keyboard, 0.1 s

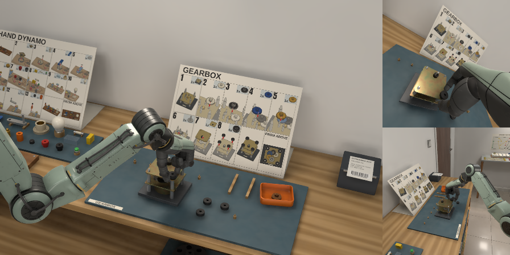R -12 966 1298, 1 100 1, 61 -2 79, 15, tips 20 32 148, 21 81 150, 8 51 87, -13 49 78. Camera 1944, 2 53 85, 100 -4 0

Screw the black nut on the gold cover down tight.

> a1 f1 q8 middle 0 1 1
